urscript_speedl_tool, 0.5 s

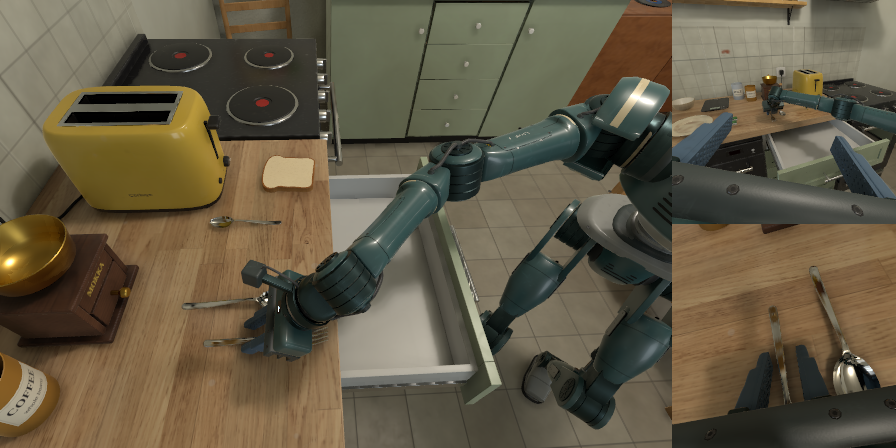R -119 531 203, -66 75 -3, -5 0 100, 28. L 520 250 111, -96 9 27, 28 25 92, 110. Camera 697, 2 78 63, 100 -2 0

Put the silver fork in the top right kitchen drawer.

speedl(in_tool([0.001, -0.002, -0.003, 0.00, 0.01, 0.00]), a=5) # right
rq_move(255) # right
speedl(in_tool([0.000, 0.000, 0.000, 0.00, 0.00, 0.00]), a=5) # left
rq_move(0) # left
